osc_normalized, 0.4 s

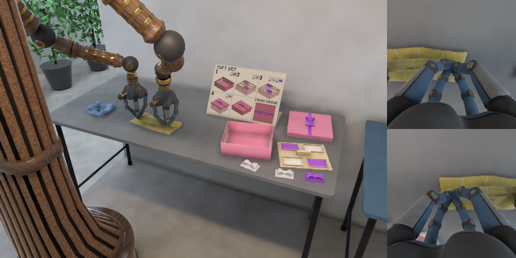R 514 -294 56, 0 1 -100, 76 65 0, 1, tips 0 -8 179, 16 0 178, 1 13 179, -13 1 179. L 528 -97 53, 0 0 -100, -65 76 0, 0, tips 0 10 178, 11 -1 179, 1 -10 179, -10 1 179. Base. Camera -677 -1068 858, 76 39 -52, 45 -89 -3

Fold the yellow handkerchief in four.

[-0.019, 0.004, -0.225, 0.000, 0.000, 0.000, 1.00, 0.000, -0.002, 0.006, 0.004, 0.005, 0.008, 0.000, 0.000, 0.000, -0.006, -0.001, 0.008, 0.002, 0.002, -0.203, 0.000, -0.002, -0.015, 1.00, 0.000, 0.000, 0.000, 0.004, 0.000, 0.007, 0.000, 0.000, 0.000, -0.004, 0.001, 0.006, 0.000, 0.000, 0.000]
